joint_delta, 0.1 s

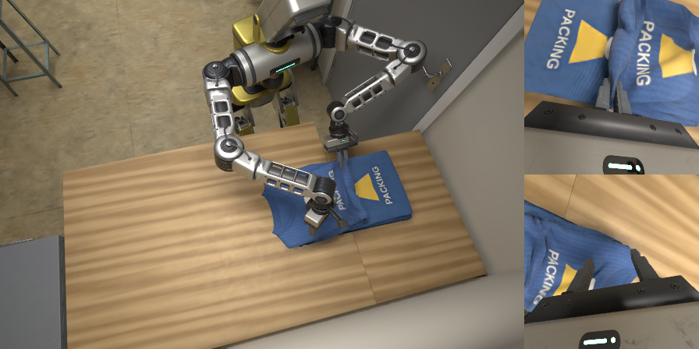R joints 98 23 -96 66 -93 80 20, 609 -147 143, 26 -3 -97, 37 -92 13, 66. L joints 106 29 -120 126 -135 68 97, 450 75 83, 64 -9 -76, -23 -97 -8, 8. Torso joints 350. Base. Camera 733 -461 1223, -32 20 -93, 48 87 3

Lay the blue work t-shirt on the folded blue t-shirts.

R507493503515495504595500 L500498500500500503500496 B500500500
